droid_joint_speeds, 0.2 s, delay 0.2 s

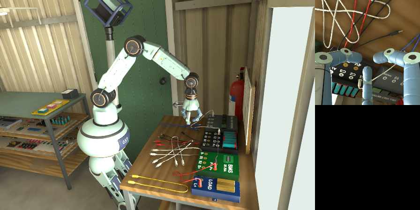R joints -5 29 95 1 53 -83, 497 50 132, -7 2 -100, 6 100 2, 24, tips 0 -20 133, 17 10 133, -17 10 133. Torso joints 299. Base. Camera 714 -1020 711, -33 86 -39, 94 32 -9

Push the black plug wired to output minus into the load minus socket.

[-0.19, -0.08, 0.23, -0.07, -0.20, -1.00, 0.83, 0.000, 0.000, 0.000, 0.000, 0.000, 0.000, 0.000, 0.000, 0.000, 0.000, 0.000, 0.000, 0.00]
